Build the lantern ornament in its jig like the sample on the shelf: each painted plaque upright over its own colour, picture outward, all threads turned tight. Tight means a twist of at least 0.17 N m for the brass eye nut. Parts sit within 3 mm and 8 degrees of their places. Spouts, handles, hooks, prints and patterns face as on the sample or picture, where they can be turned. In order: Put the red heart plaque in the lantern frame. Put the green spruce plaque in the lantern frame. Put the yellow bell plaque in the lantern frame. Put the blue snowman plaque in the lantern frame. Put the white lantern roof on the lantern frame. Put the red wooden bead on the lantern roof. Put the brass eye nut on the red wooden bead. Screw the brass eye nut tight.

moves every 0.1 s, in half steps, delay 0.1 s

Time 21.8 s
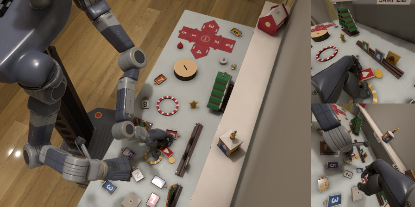C559 R457762333500600500593500536007t515531624i515562625m506544575r490540566l478539559e381757351 L495800368529587460430491429027t516481606i516422610m506456571r490459563l478461557e464743445

Lt500498499i500502499m500500499r500500499l501499499
Lt500497499i500503499m500500497r500500497l501499498
Ll501499498
Lt500498500m500500497r500500497l500500498
Lm500500497r500499497l500500498
Lt500496500i501503497l500499498
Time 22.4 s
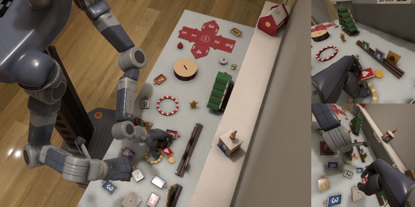C559 R457762333500600500593500536007t515531624i515562625m506544575r490540566l478539559e381757351 L495800369529587460430491429023t517478605i516424609m506456568r490459560l479460555e464743446

Lm500499498
Lt500496500i500503498l500499499
Lt500498500i500501500
Lt500500501i500500501m500500501
Li500501500m500501502r500500501l500501501
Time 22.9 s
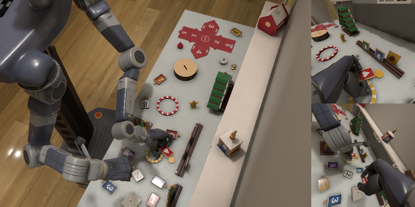C559 R457762333500600500593500536007t515531624i515562625m506544575r490540566l478539559e381757351 L495800369529587460431491429019t517475605i517427607m506455565r490458558l478459552e464743446

Lt500500501r500500502l501501502
Lt500499500m500500502
L500502500t500498500i500502500m500500501
hold
L498500502t499498500i500503499m500500499r500500499l500500499
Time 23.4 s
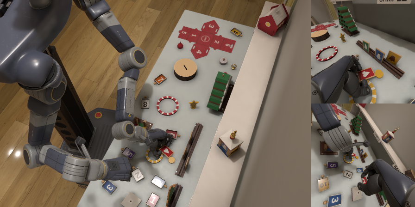C559 R457762333500600500593500536007t515531624i515562625m506544575r490540566l478539559e381757351 L495801368529587460430491429018t518475606i516427607m506456567r490458560l479460554e464743445

Lm500500498
Lt499497500r500500498l500499498
Lm500500498
L498498502
Lr499499499
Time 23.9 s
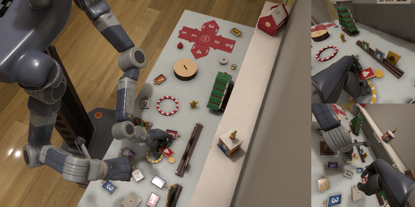C559 R457762333500600500593500536007t515531624i515562625m506544575r490540566l478539559e381757351 L495800368529587460430491429018t518474606i516427607m506456565r490458558l479459552e464743445

L500496502t499498499
L500490502t499499500i500502500m500500501r500500501l500500501
L500484502m500500502
L500482502r500501502l500501502
L498480502m500500502
